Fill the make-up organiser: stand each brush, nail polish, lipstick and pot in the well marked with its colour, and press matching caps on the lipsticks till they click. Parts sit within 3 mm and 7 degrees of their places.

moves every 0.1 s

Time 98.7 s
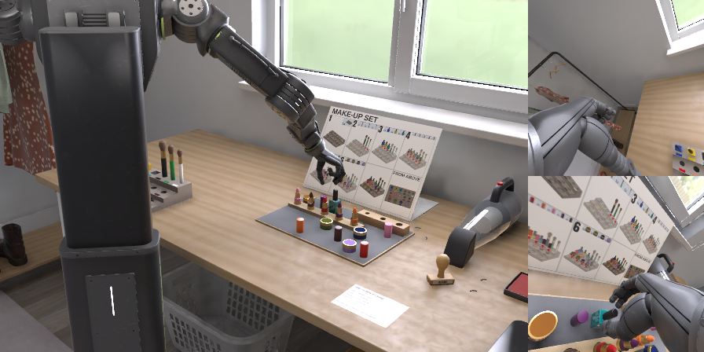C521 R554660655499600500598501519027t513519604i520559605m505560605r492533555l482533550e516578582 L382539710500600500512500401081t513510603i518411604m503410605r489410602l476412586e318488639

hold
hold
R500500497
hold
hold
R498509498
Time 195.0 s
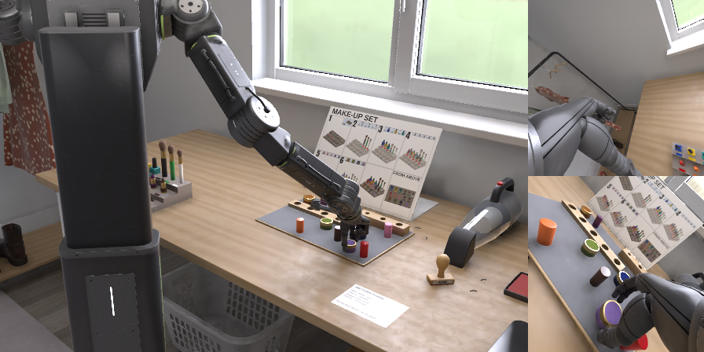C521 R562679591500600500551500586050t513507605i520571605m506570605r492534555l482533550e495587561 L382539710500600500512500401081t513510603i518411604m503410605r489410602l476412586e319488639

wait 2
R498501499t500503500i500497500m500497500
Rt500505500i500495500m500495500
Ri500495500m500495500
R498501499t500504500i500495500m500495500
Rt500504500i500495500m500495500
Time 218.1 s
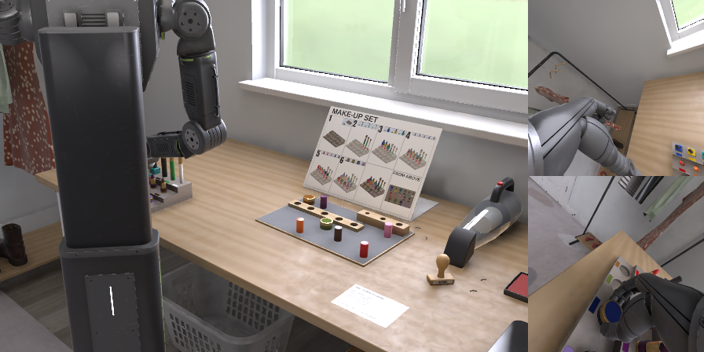C521 R397678679500600500430500572032t513516605i520561606m506561605r492534548l482534544e461609610 L382539710500600500512500401081t513510603i518411604m503410605r489410602l476412586e319488639

R499502498t500503500i500499500m500499500l500501500
Rt500499500i500501500m500501500r500499500l500500501
Rt500499500i500501500r500499501l500499501
Rt500498500i500502500m500502500
Rt500498500i500503500m500503500
Rt500495500i500506500m500506500r500500501
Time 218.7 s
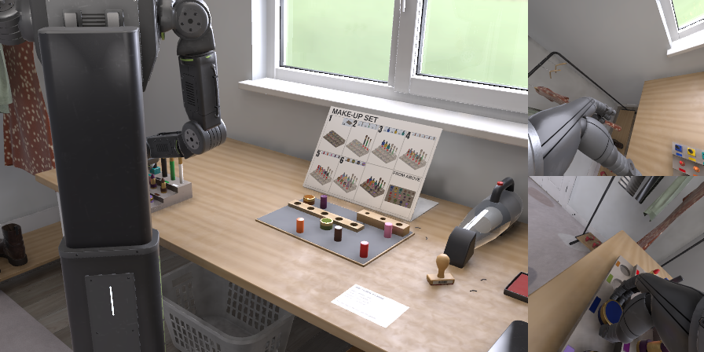C521 R397678679500600500430500572038t513513605i520564606m505564606r492534548l482534544e461609610 L382539710500600500512500401081t513510603i518411604m503410605r489410602l476412586e319488639

Rt500494500i500507500m500507500r500500503l501499502
Rm500505500r500499503l501498502
Rt500498500r500499503l500500504
R499499498t500499500i500502500m500501500r500501503
R500489498m500501500r500501503l500500502
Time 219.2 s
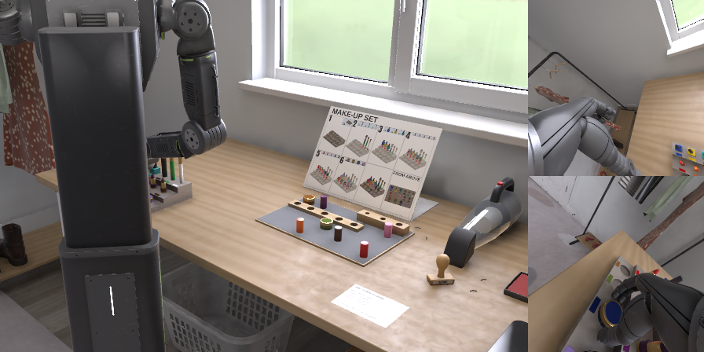C521 R397678679500600500430500572049t513508605i520570606m505570605r492533553l482533548e461609610 L382539710500600500512500401081t513510603i518411604m503410605r489410602l476412586e319488639

R501477498r500501503l500500501
R508464495500501500500l500500501
R516457492500502500500
R531456487500503500500
R544459482500504500500
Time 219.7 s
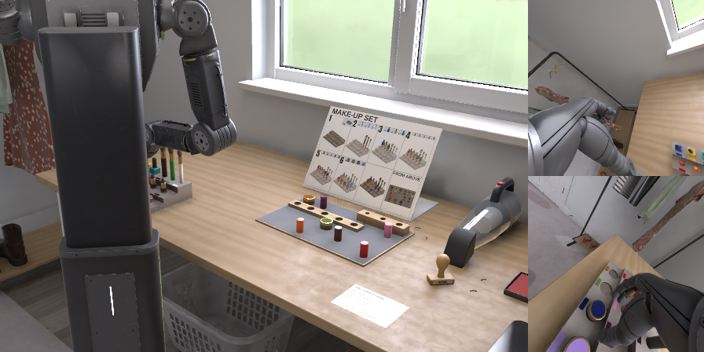C521 R403664676500600500432500573050t513508605i520571606m505571605r492534555l482533549e468609606 L381539710500600500512500401081t513510603i518411604m503410605r489410602l476412586e319488639

R555465478500504500500l501500501
R561471476500505500500
R564477475500505499500
R566482474500505499500
R567486474499506499500
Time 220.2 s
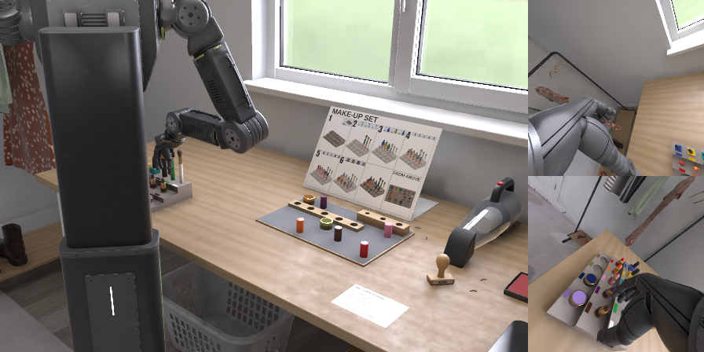C521 R425654669500600500436500577050t513508605i520571606m505571605r492534556l483533550e489602595 L382539710500600500512500401081t513510603i518411604m503410605r489410602l476412586e319488639

R568488473499506500500
R569491474500506500500
R569493474500507499500
R569495474500507499500
R569496474500507499500
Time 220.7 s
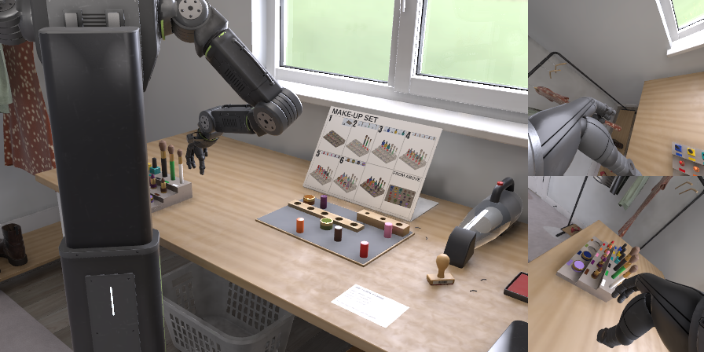C521 R454650658499600500444500583050t513508605i520571606m505571605r492534556l483533550e509586583 L382539710500600500512500401081t513510603i518411604m503410605r489410602l476412586e319488639

R569497473500507499500
R569499474500507499500
R569500474500507499500
R568502475500507500500
R559502478500506500500
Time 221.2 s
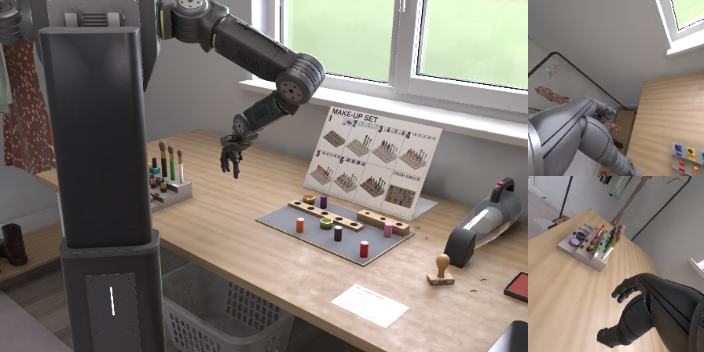C521 R481650649499600500452500588050t513508605i520571606m505571605r492534556l483533550e522565575 L382539710500600500512500401081t513510603i518411604m503410605r489410602l476412586e319488639

R548502482
R539502485500504499500e513473510
R535503486500504499500e503488497
R539504484500504499500e491503480
R545505481500505499500e485510474
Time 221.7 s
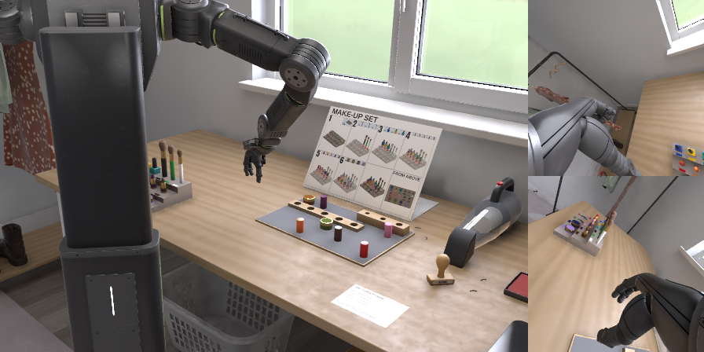C521 R498651643500600499457501590050t513508605i520571606m505571605r492534556l483533550e524556570 L382539710500600500512500401081t513510603i518411604m503410605r489410602l476412586e319488639

R553506479501505499500e481515473
R559507477501505500500e474525473
R563509476501505500500e467537476
R564511475501505501500e463548484
R564515474501504501500e469548499
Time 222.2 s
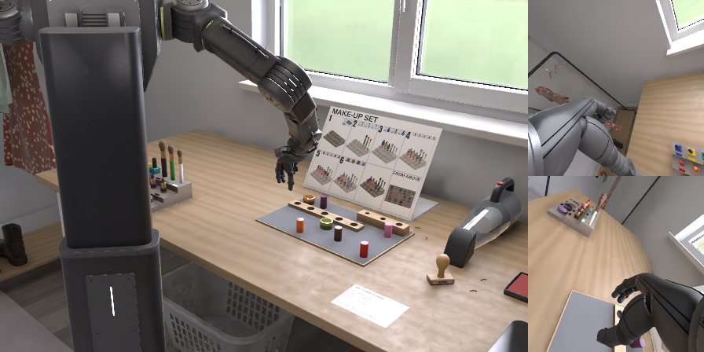C521 R522654635500600499463501593050t513508605i520571606m505571605r492534556l483533550e512565556 L382539710500600500512500401081t513510603i518411604m503410605r489410602l476412586e319488639

R563519474501504500500
R561523475500504500500
R558526477
R550529481
R537531485
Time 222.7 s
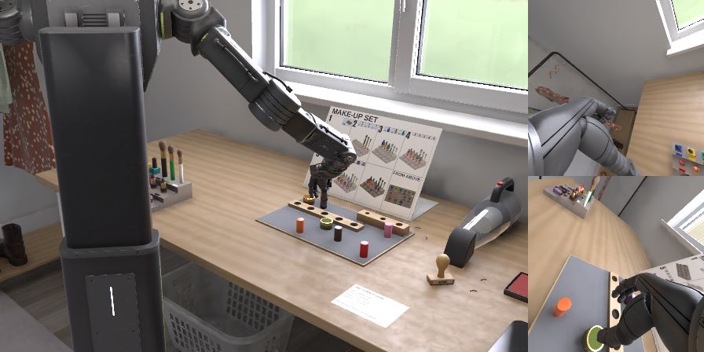C521 R545663627499600500467500594050t513508605i520571606m505571605r492534556l483533550e507578562 L382539710500600500512500401081t513510603i518411604m503410605r489410602l476412586e319488639

R523527490500500499500
R510518494
hold
hold
hold
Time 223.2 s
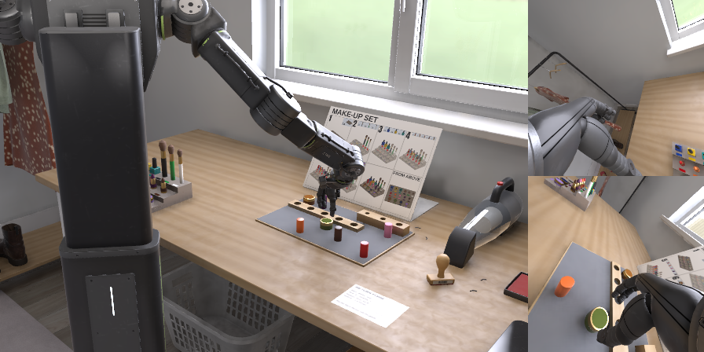C521 R550669625500600500467500594050t513508605i520571606m505571605r492534556l483533550e507582569 L381539710500600500512500401081t513510603i518411604m503410605r489410602l476412586e318488639

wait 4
R497499499
hold
hold
hold
R498511499
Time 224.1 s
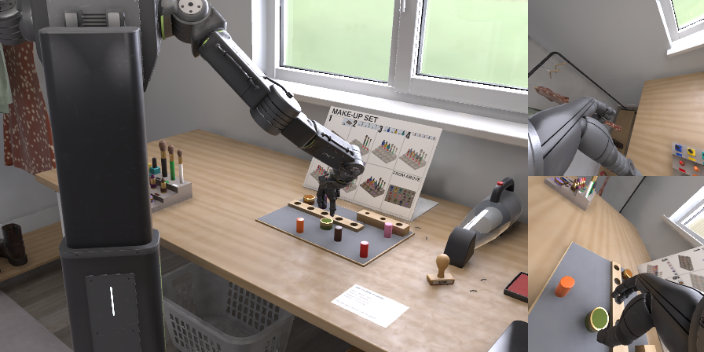C521 R550669625500600500467500594050t513508605i520571606m505571605r492534556l483533550e507582569 L382539710500600500512500401081t513510603i518411604m503410605r489410602l476412586e319488639

R497521499
R497528499
R496527499
R496519499
hold
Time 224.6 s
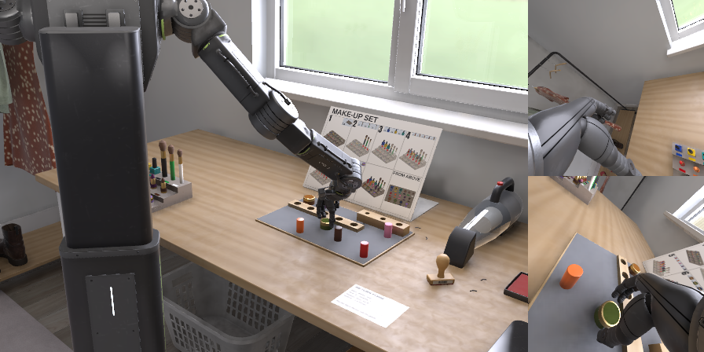C521 R549678625500600500467500594050t513508605i520571606m505571605r492534556l483533550e506587577 L382539710500600500512500401081t513510603i518411604m503410605r489410602l476412586e319488639

hold
hold
hold
hold
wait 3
R498499499
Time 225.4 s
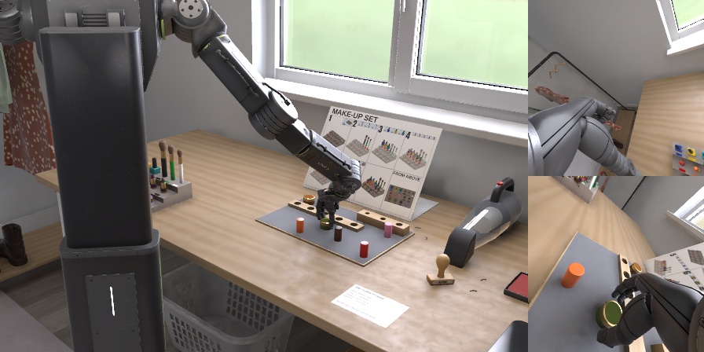C521 R549679625500600500467500594050t513508605i520571606m505571605r492534556l483533550e506588578 L382539710500600500512500401081t513510603i518411604m503410605r489410602l476412586e319488639

hold
hold
hold
hold
Rt500503500i500496500m500495500
R497500500
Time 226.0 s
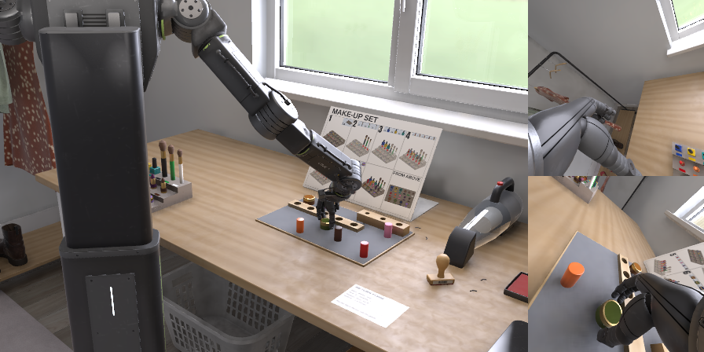C521 R550679625500600500467500594047t513509605i520569606m505568606r492534556l483533550e506588579 L382539710500600500512500401081t513510603i518411604m503410605r489410602l476412586e319488639

Ri500496500m500495500
Rt500503500i500495500m500495500
R497499499t500503500i500495500m500495500
Rt500504500i500494500m500495500
Rt500505500i500494500m500494500
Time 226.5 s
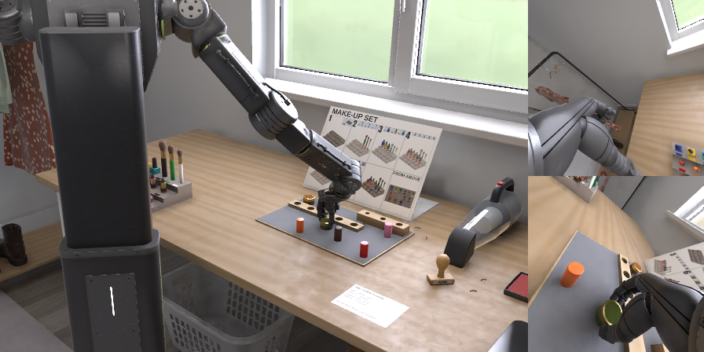C521 R550679625500600500467500594035t513513605i520562606m505561606r492534556l483533550e506588579 L382539710500600500512500401081t513510603i518411604m503410605r489410602l476412586e319488639

Ri500494500m500494500
Rt500501499i500498499m500499499
Rt500506499i499497499m500498499r500500499l500500499
Rt501512498i499496499m500496498r500500497l500500498
Rt501513498i499495499
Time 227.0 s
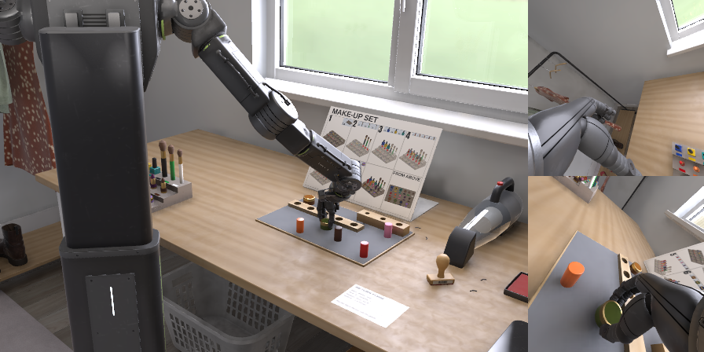C521 R550679625500600500467500594032t513514605i520560605m505559605r492534554l482533549e506588579 L382539710500600500512500401081t513510603i518411604m503410605r489410602l476412586e319488639

Ri500494499m500494498l501500498
Rr499500498l501500498
R497497499r499500498
R496489500i499494499r500500498l500500498
R492479501
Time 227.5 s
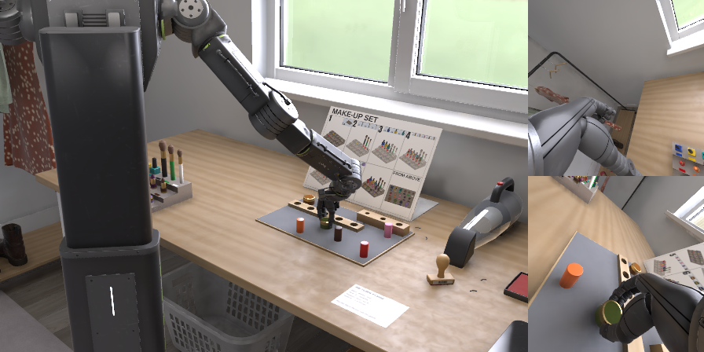C521 R550679625500600500467500594032t513515604i521559605m506559605r492534551l483533546e506588578 L382539710500600500512500401081t513510603i518411604m503410605r489410602l476412586e318488639

R481469505500498500500r500500498l500500498
R467463509500496500500e504479467
R452462514500495500500e504476467
R442464518501494501500r500501498l500501499e504477473
R434469520501493501500
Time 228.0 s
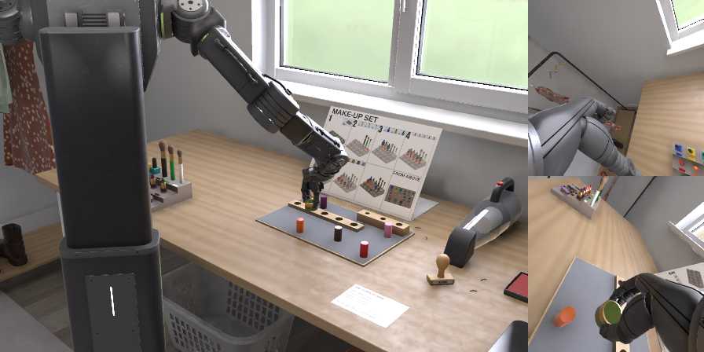C521 R536664630501600499462501592032t513515605i520559606m506559605r492534548l482533544e506579562 L382539710500600500512500401081t513510603i518411604m503410605r489410602l476412586e319488639

R431474521501492501500
R429478521501491501500
R429481522501491501500
R428483522501491501500r500501499l500501499
R428485522500490501500
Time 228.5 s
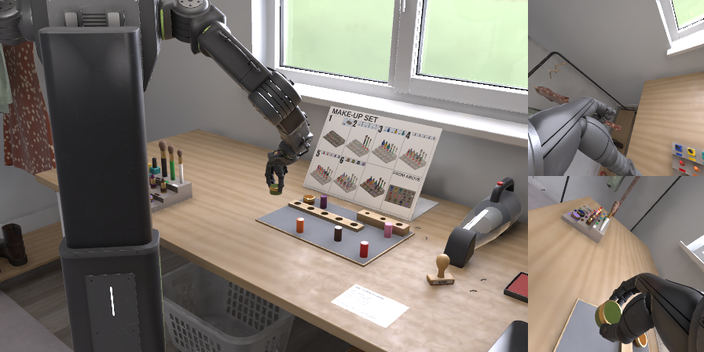C521 R509656639501600500452501588032t513515605i520559606m506559605r492535547l482534543e507573556 L382539710500600500512500401081t513510603i518411604m503410605r489410602l476412586e319488639

R427487522500490501500
R427489523500489501500
R427491523501489501500
R428492523501489501500
R428493523501489501500
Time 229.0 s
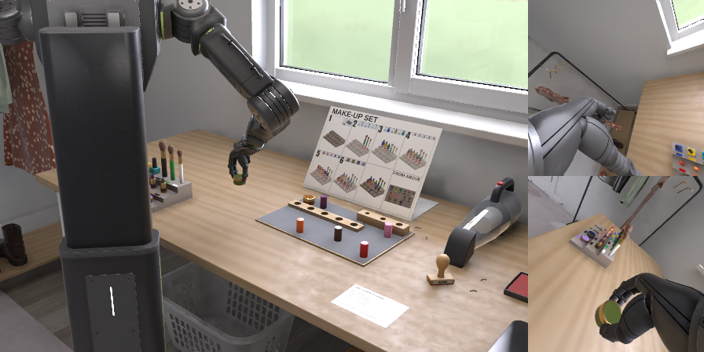C521 R482652649500600500440500580032t513515605i520559606m506559605r492536547l482535543e506577561 L382539710500600500512500401081t513510603i518411604m503410605r489410602l476412586e319488639

R428494523500489500500
R427496523500489500500e481540537
R427497524500489500500e477541540
R428498524500489501500e474540543
R428499525500489501500
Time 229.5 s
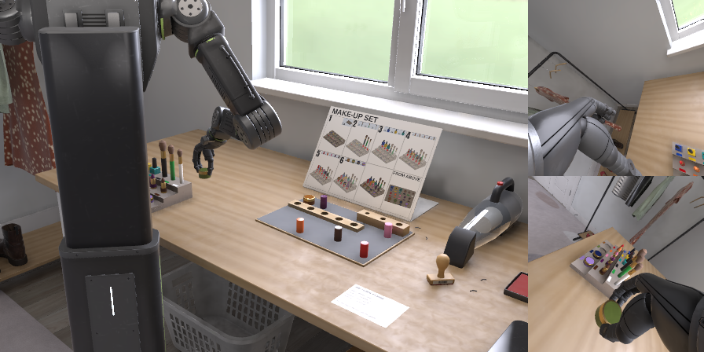C521 R458651657501600500430501571032t513515605i520559606m506559605r492536547l482535543e497592571 L382539710500600500512500401081t513510603i518411604m503410605r489410602l476412586e319488639

R428501524500489501500
R428503525501489500500
R429505525501489500500
R429506526501490500500
R429509526500490500500e456521553
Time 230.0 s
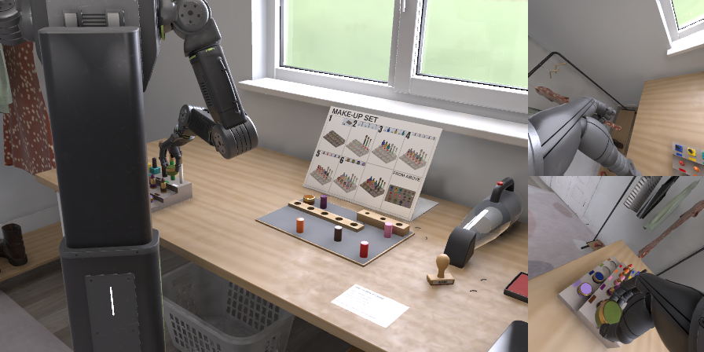C521 R428653669501600500420500560032t513515605i520559606m506559605r492536547l482535543e483604587 L382539710500600500512500401081t513510603i518411604m503410605r489410602l476412586e319488639

R430511527500490501500e454517553
R430514527500491501500e459511557
R431516528500491501500e469503565
R434521528501492500500e477496572
R437525529501492500500e479490576
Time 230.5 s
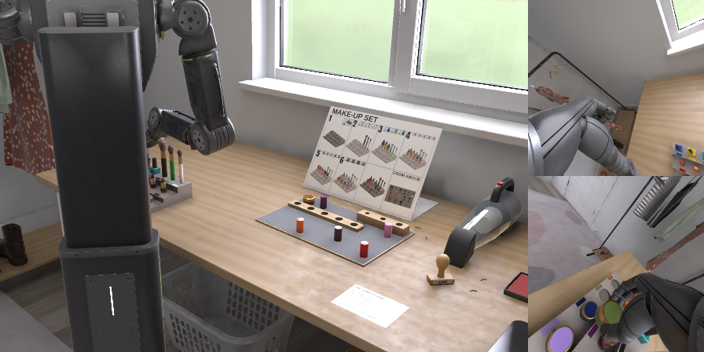C521 R404658679500600499414500551032t513515605i520559606m506559605r492536547l482535543e467609607 L381539710500600500512500401081t513510603i518411604m503410605r489410602l476412586e319488639

R445532529501493500500e474486571
R454536527500494500500e467485560
R467537521
R478535514500498501500
R488525506
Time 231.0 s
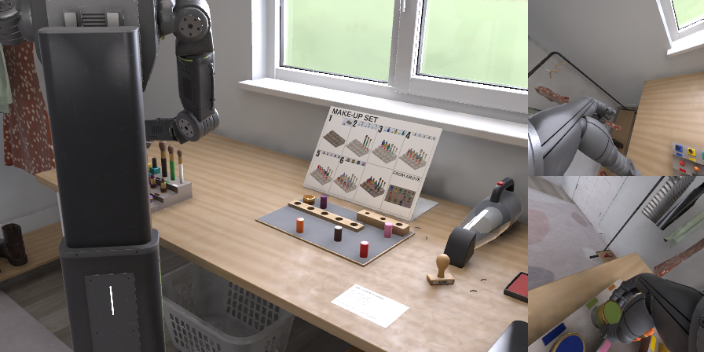C521 R386672689501600499410501543032t513515605i520559606m506559605r492536547l482535543e455605627 L381539710500600500512500401081t513510603i518411604m503410605r489410602l476412586e319488639

hold
R499506498501500500500
R500502498
hold
hold
hold
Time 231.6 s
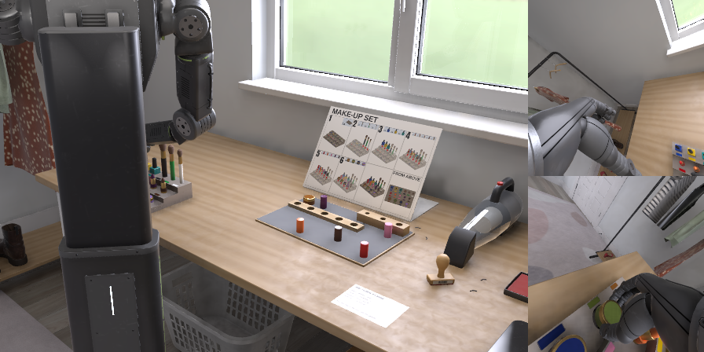C521 R385674690500600500410500543032t513515605i520559606m506559605r492536547l482535543e453604629 L382539710500600500512500401081t513510603i518411604m503410605r489410602l476412586e319488639

R498500498
R498501499
R498503499
R499504499
R499506498
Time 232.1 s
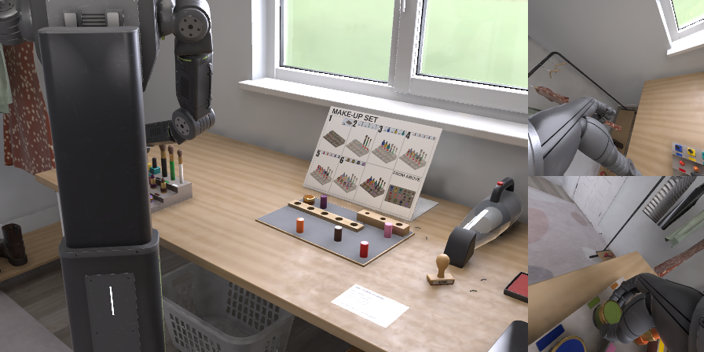C521 R385675690500600500410500543032t513515605i520559606m506559605r492536547l482535543e452604629 L382539710500600500512500401081t513510603i518411604m503410605r489410602l476412586e319488639

R499506498
R499507497
R499506498
R500505498
hold
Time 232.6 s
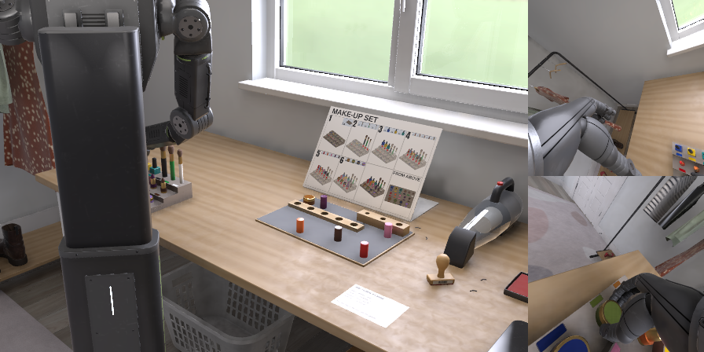C521 R385678690500600500410500543032t513515605i520559606m506559605r492536547l482535543e451603630 L382539710500600500512500401081t513510603i518411604m503410605r489410602l476412586e319488639

hold
hold
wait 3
R500500496
hold
hold
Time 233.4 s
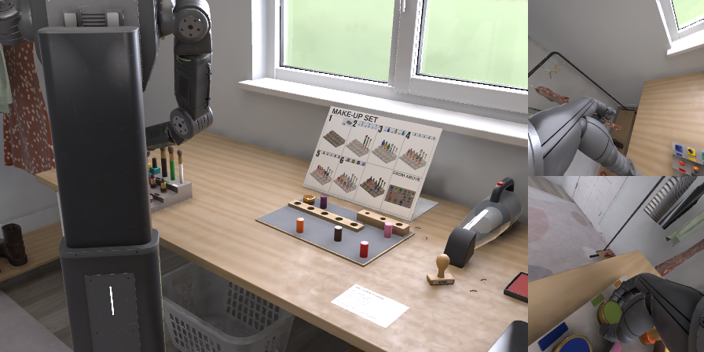C521 R385678690500600500410500543031t513515604i520559606m506559605r492536547l482535543e451603629 L382539710500600500512500401081t513510603i518411604m503410605r489410602l476412586e319488639

hold
Rt500509499i499495499m500496499
R499500497t500503500i500498500m500499500
Rt500499500i500501500m500501500
Rt500499500i500501500m500501500
Rt501498500i500502500m500502500
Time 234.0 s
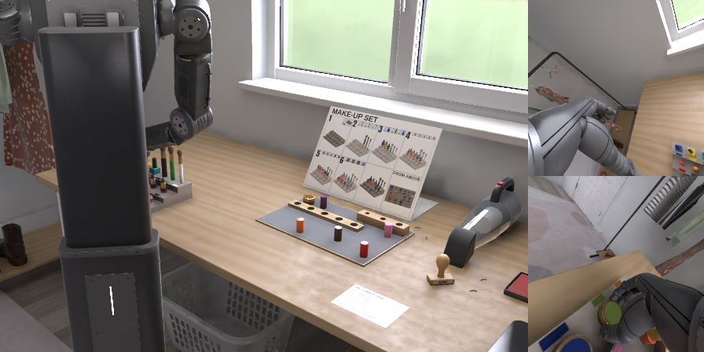C521 R385678690500600500410500543035t513513605i520561606m506561606r492536547l482535543e451604629 L382539710500600500512500401081t513510603i518411604m503410605r489410602l476412586e319488639

R500500498t501498500i500502500m500502500
Rt500495500i500507500m500507500r500500501l500500501
Rt500495500i500508500m500508500r500498503l501498502
Rt500497500r500499505l500498504
Rt500499500r500499503l500499503
R499498498t500499500i500502500m500502500r500500502l500500502
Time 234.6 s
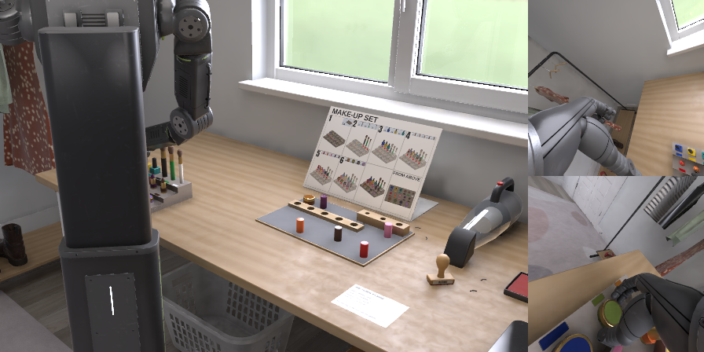C521 R385678690500600500410500543048t513508605i520570606m506570606r492534551l482533546e451603629 L382539710500600500512500401081t513510603i518411604m503410605r489410602l476412586e319488639

R499491498r500500502l500500501
R499480498l500500501
R499466498l500500501
R499453498r500500502l500500501
R502442497500500500500r500500502l501500502
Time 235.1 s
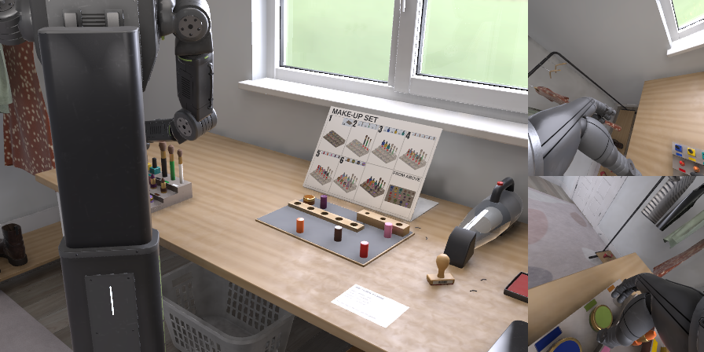C521 R385670690500600500410500543050t513508605i520571606m506571606r492534553l482533548e455604628 L382539710500600500512500401081t513510603i518411604m503410605r489410602l476412586e319488639

R507435497500501500500e529496508
R519435495500503500500e539493510
R531439494500505500500l500500501e546491508
R546448491499507500500e552491501
R557458490499508500500e555491493
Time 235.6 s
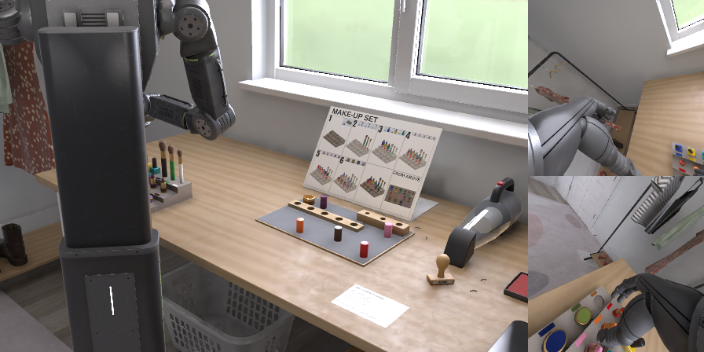C521 R393646689499600501412499548050t513508605i520571606m506571606r492534555l482533550e469603627 L382539710500600500512500401081t513510603i518411604m503410605r489410602l476412586e319488639

R565468489499508499500
R569476489499509499500
R572484489499509499500
R573489489500510499500
R575494489500511499500
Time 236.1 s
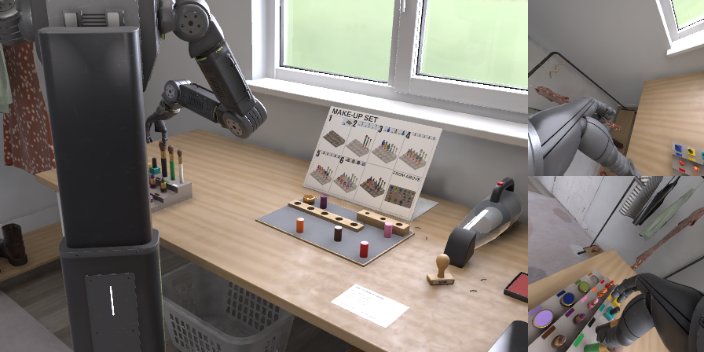C521 R420636685499600500419499558050t513508605i520571606m506571606r492534555l482533550e491599619 L382539710500600500512500401081t513510603i518411604m503410605r489410602l476412586e319488639

R575496489500511499500
R575500489500512500500
R575502489500512500500
R575505489499512499500e544462473
R575506489499512499500
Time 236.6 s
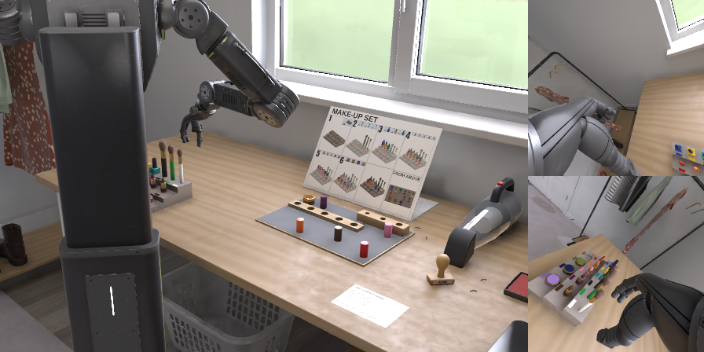C521 R449636682499600500429499570050t513508605i520571606m506571606r492534555l482533550e511587606 L382539710500600500512500401081t513510603i518411604m503410605r489410602l476412586e319488639

R574509488499512499500
R574511488500512499500
R573512488500512499500
R573514489500512499500e518470485
R572515488500512499500e513476487
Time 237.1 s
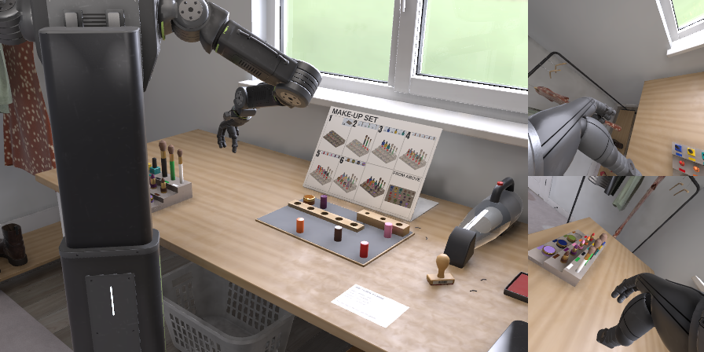C521 R475639678499600500439500579050t513508605i520571606m506571606r492534555l482533550e523571595 L382539710500600500512500401081t513510603i518411604m503410605r489410602l476412586e319488639

R572517488500512499500
R572519487500512499500
R571522488500512499500
R571524488500511499500
R570527488500511498500
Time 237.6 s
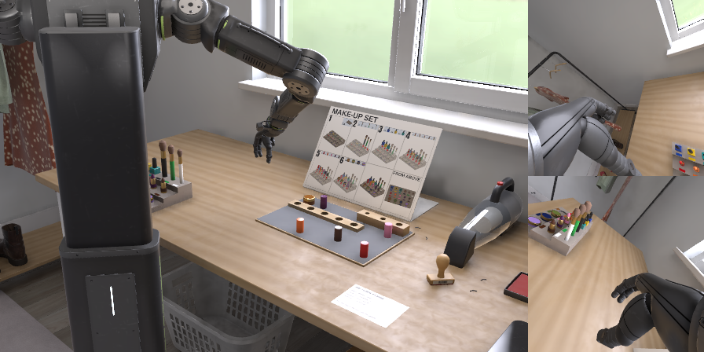C521 R506647675499600500454500589050t513508605i520571606m506571606r492534555l482533550e526564590 L382539710500600500512500401081t513510603i518411604m503410605r489410602l476412586e318488639

R569529488500510498500
R566533487500509499500
R560536487500508499500
R552538488500507500500
R539537489
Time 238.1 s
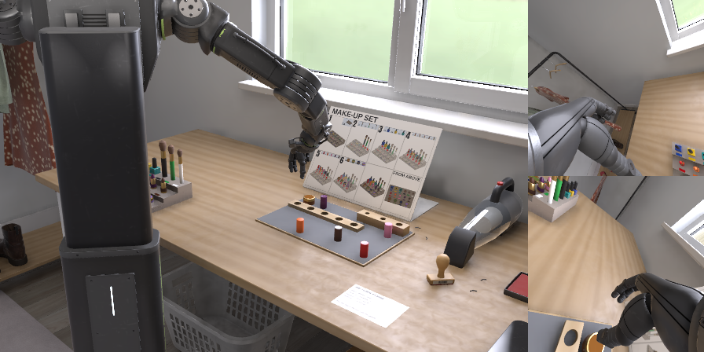C521 R531658671500600500464500593050t513508605i520571606m506571606r492534555l482533550e520575589 L382539710500600500512500401081t513510603i518411604m503410605r489410602l476412586e318488639

R526534491
R512524493
R502514496
hold
hold
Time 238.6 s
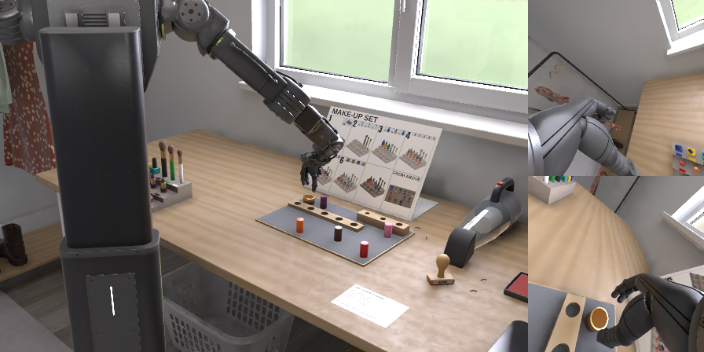C521 R540669669499600500467500594050t513508605i520571606m506571606r492534555l482533550e515582595 L382539710500600500512500401081t513510603i518411604m503410605r489410602l476412586e318488639

hold
hold
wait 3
R497498499
hold
hold
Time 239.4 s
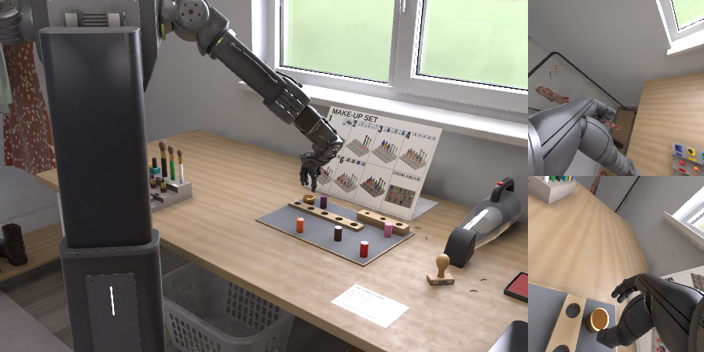C521 R540669669500600499467500594050t513508605i520571606m506571606r492534555l482533550e515583595 L382539710500600500512500401081t513510603i518411604m503410605r489410602l476412586e318488639

hold
hold
R498510497
R498520497501501499500
R498527497
R497526497
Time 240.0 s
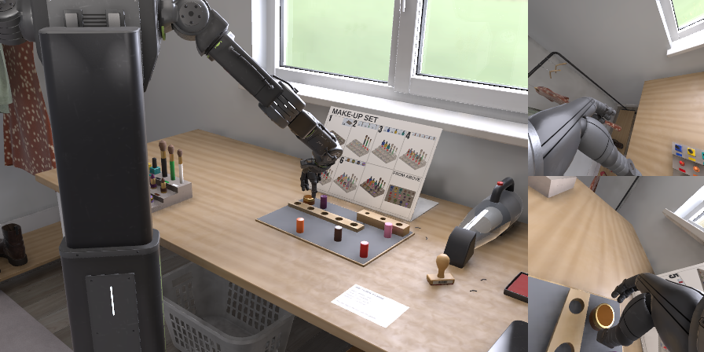C521 R541675669500600500467500594050t513508605i520571606m506571606r492534555l482533550e512586598 L382539710500600500512500401081t513510603i518411604m503410605r489410602l476412586e318488639

R496518497
hold
R495502497500500500500
hold
hold
